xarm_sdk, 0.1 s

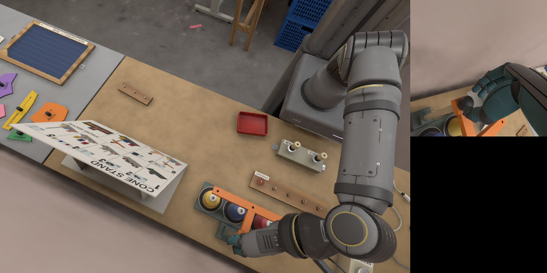R 622 -129 288, 0 0 -100, 53 -85 0, 26, tips 12 20 104, 18 59 105, 3 59 105. Base. Camera 620 -254 761, -35 -10 -93, -40 92 5
arm.set_servo_cartesian([622.2, -129.3, 287.7, -179.9, -0.1, 32.2])
arm.set_gripper_position(278)
arm.move_thumb(12.0, 20.1, 104.1)
arm.move_index(17.7, 58.7, 104.9)
arm.move_middle(2.9, 59.3, 104.9)
base.move(0.0, 0.0, 0.0)

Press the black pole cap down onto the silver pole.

arm.set_servo_cartesian([622.4, -129.1, 287.6, -179.9, -0.1, 32.2])
arm.set_gripper_position(190)
arm.move_thumb(13.0, 24.1, 104.1)
arm.move_index(17.7, 54.7, 104.9)
arm.move_middle(3.9, 54.3, 105.0)
base.move(-0.1, -0.2, 0.0)
